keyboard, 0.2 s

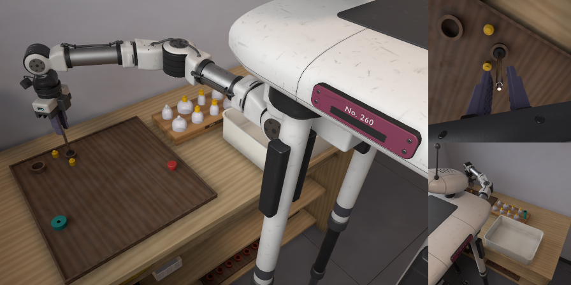R -449 646 831, 0 100 0, 19 0 98, 20. Base. Camera 1528, 1 64 77, 100 -1 0

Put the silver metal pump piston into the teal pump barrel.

> f5
